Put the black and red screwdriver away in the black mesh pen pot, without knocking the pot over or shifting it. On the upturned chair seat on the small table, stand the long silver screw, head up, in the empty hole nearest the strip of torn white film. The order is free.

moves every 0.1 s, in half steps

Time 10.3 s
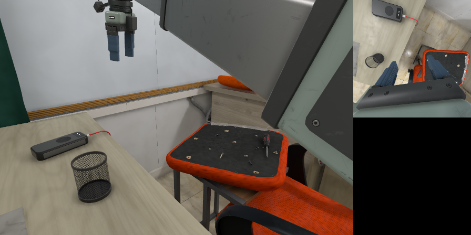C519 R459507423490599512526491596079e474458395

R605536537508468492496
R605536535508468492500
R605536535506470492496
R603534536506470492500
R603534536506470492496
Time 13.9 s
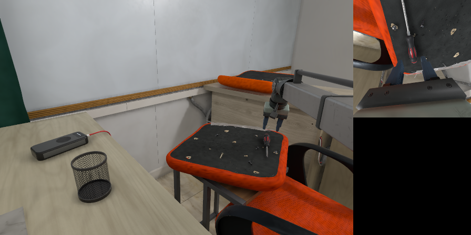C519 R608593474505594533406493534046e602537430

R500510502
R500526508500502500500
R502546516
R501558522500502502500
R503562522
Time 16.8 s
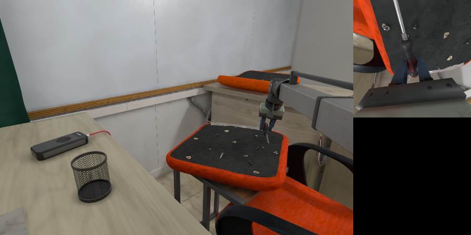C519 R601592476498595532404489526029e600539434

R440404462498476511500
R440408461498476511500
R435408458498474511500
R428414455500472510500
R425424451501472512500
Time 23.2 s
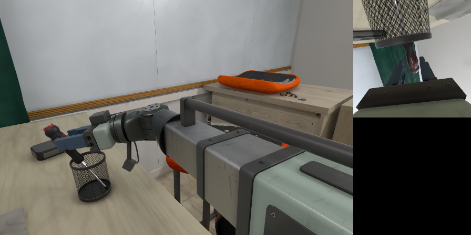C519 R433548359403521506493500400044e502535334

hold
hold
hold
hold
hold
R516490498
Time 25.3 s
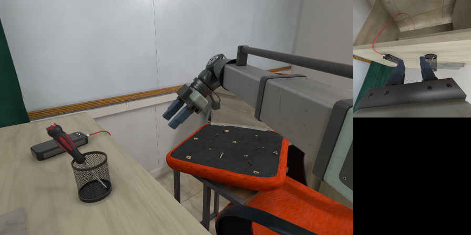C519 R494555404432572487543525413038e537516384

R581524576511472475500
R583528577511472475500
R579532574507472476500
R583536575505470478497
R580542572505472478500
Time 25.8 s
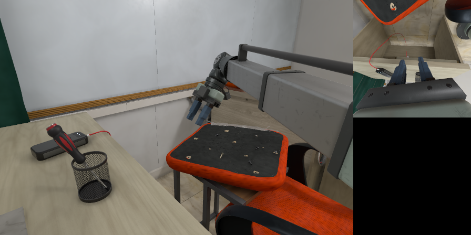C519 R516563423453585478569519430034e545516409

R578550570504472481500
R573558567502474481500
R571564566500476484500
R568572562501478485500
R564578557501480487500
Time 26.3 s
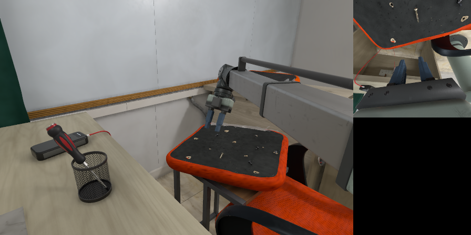C519 R535580440471591470584509447034e553526430

R560582554499482488500
R557582551500482490500
R550574546500484490500
R544564539498488492500
R531548530499492494500
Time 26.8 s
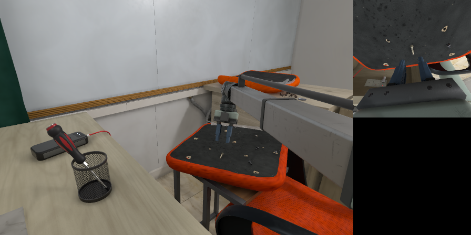C519 R548599452483592466591501459034e559543445

R521530520499494496500
R508514508
hold
hold
hold
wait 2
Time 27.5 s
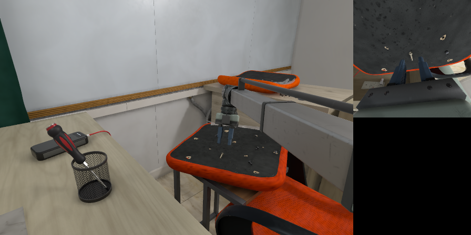C519 R550602453485593465592500461034e560546448

R497508497496500501497
R494518493491498504495
R491528490483498508500
R491532488479500509495
R493532487483500506500
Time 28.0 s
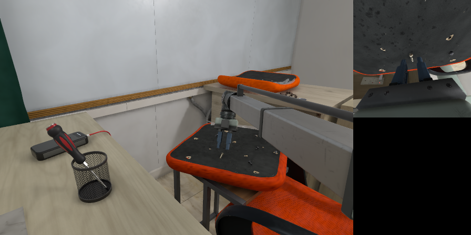C519 R548608451481587454592500461028e560553452

R493530489489500505500
R494524491495500503500
R496520493
R499512496
hold
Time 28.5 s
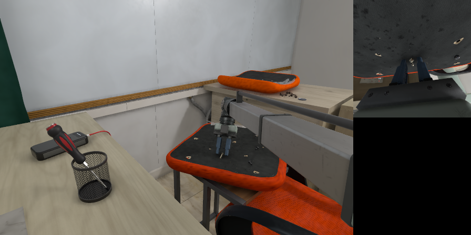C519 R547613449479585451592500461028e560560452

R500500500
hold
hold
R500500498
R500500498500500500472
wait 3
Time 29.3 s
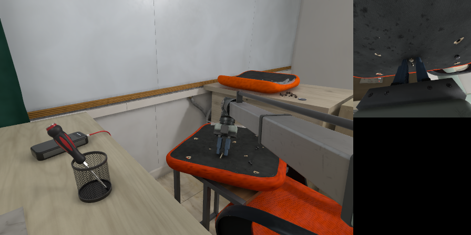C519 R547613449479585451592500461018e560560452

hold
hold
hold
hold
R500482502
R501462506504500499500
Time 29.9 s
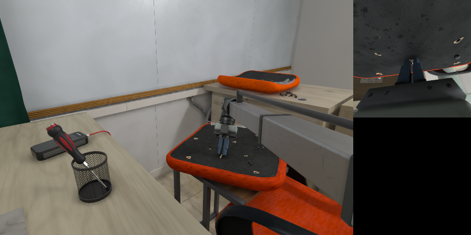C519 R547611449479585451592500461011e560559452

R506450519516498496500
R510448535526496496500
R515454546534494494500
R516464552537494493500
R514478552537494493500
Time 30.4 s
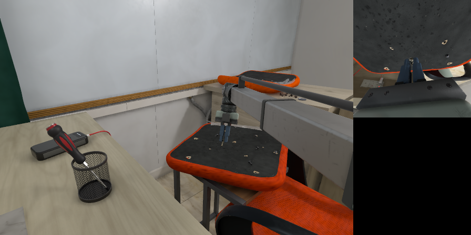C519 R550599458484595472594505465011e560543450

R514490550537494493500
R514496550537494491500
R516498550537494491500
R516500550537494491500
R516500552539494491500
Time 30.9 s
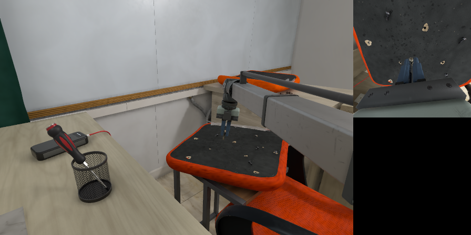C519 R554598471492600503596508473011e560540445

R514500552539494489500
R514498550537494490500
R516498550537494490500
R516498550537494490500
R516498550537496490500
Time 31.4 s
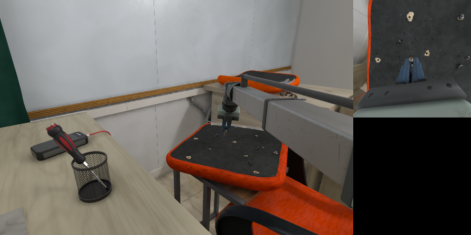C519 R558598485500594535598507481011e559542440

R515496548536496488500
R516496550536496488500
R513498548536494488500
R516504550536494488500
R516512550536496486500
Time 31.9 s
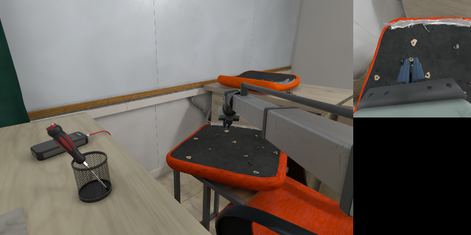C519 R562597497508577563599501487011e559550436

R515522548534498486500
R512528542530498489500
R510526533521498491500
R507520523515498494500
R502508510
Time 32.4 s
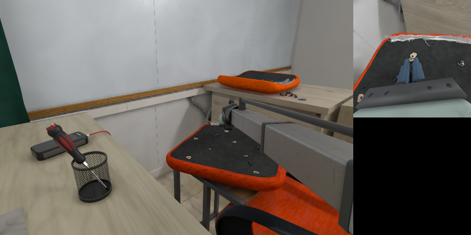C519 R565603507513560579599495488011e559564437

hold
R500500500
hold
R500502502
R502506516
R505508530
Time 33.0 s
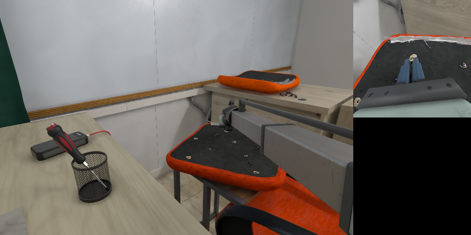C519 R565604510513559579599495488011e559566438

R507510537
R506512536500502500500
R505514530
R504512519
hold
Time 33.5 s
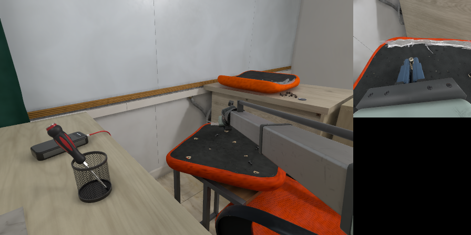C519 R567607517513560579599495487011e560568447

R500502502
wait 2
R500500500
R500502500500498500500
R500504500
R500506500
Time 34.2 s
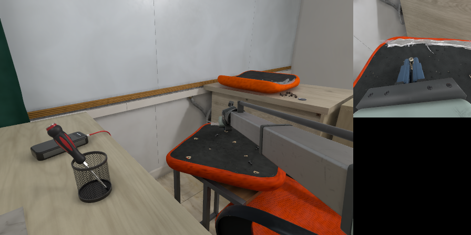C519 R567608517513559579599495488011e561569447

R500506500
R500508500
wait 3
R500500500500500500517
hold
hold
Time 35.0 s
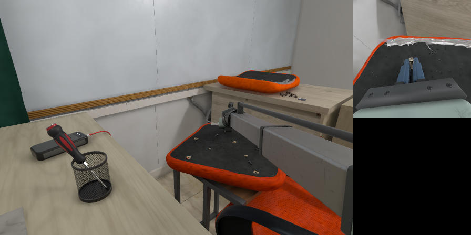C519 R567609517513559579599495488011e561570447

hold
hold
hold
hold
hold
R499492496500500500507
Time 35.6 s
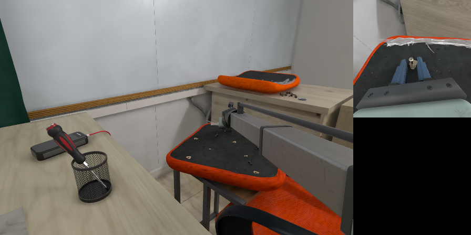C519 R567609517513559579599495488028e561570447

R497478488
R497462476496500501516
R494448466490500500500
R494436456484500502529
R492430448478500503500
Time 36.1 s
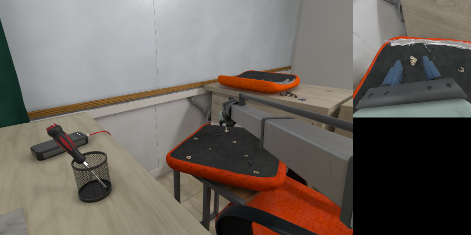C519 R566599510512564575599495488060e560558442

R492430446474500504528
R491438453476500503500
R493452463482500502516
R496466474488500503500
R497480486492500502500
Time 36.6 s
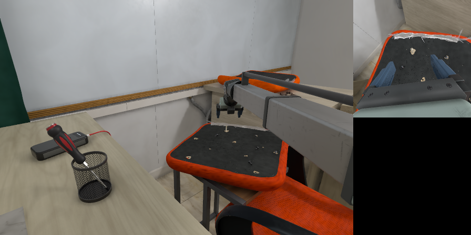C519 R564584499510577563599495489094e559538438

hold
R500500500
hold
hold
hold
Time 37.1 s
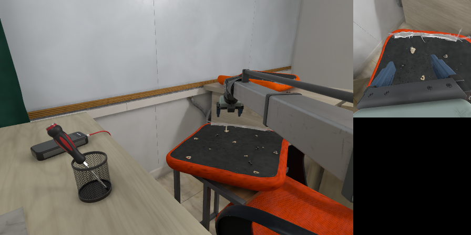C519 R564583498510578562599496489094e559537438

hold
hold
hold
hold
hold
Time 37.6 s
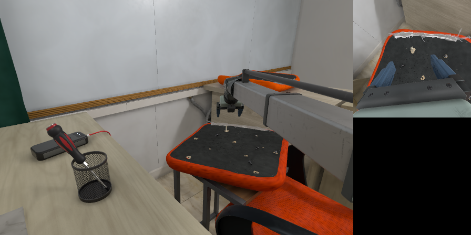C519 R564583499510578562599496489094e559537438

done
